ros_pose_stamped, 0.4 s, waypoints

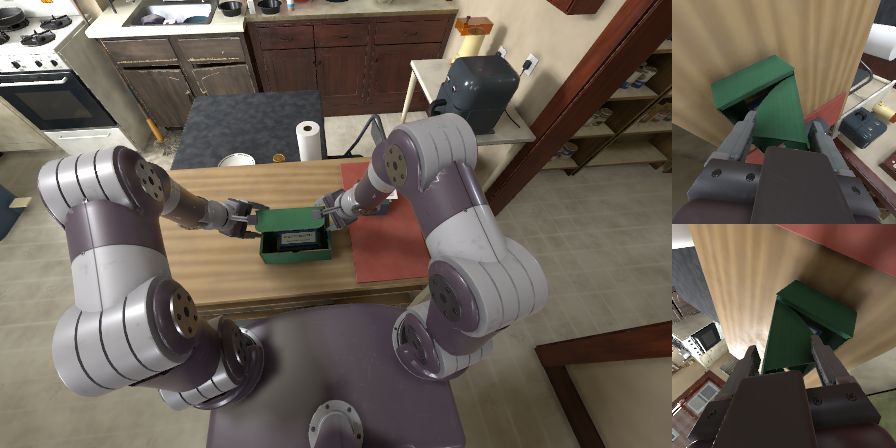R 448 -19 1068, 38 43 -82, -75 -37 -54, 73. L 447 180 1067, 39 -43 -82, 75 -36 55, 75. Base. Head -6 58. Camera 10 -7 1715, 53 -5 -85, -10 -99 0
right_pose: {position: {x: 0.4478, y: -0.0186, z: 1.0676}, orientation: {x: -0.825, y: 0.478, z: -0.061, w: 0.294}}
right_gripper: {position: 0.0733}
left_pose: {position: {x: 0.4469, y: 0.1800, z: 1.0673}, orientation: {x: 0.823, y: 0.481, z: 0.062, w: 0.296}}
left_gripper: {position: 0.0749}
base: {forward: 0.0000, left: 0.0000, turn_left: 0.000}
head: {pan: -0.103, tilt: 1.011}

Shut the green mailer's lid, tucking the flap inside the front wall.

right_pose: {position: {x: 0.4290, y: -0.0290, z: 1.0357}, orientation: {x: -0.822, y: 0.452, z: -0.120, w: 0.326}}
right_gripper: {position: 0.0732}
left_pose: {position: {x: 0.4287, y: 0.1899, z: 1.0363}, orientation: {x: 0.821, y: 0.454, z: 0.121, w: 0.326}}
left_gripper: {position: 0.0720}
base: {forward: 0.0001, left: 0.0000, turn_left: 0.000}
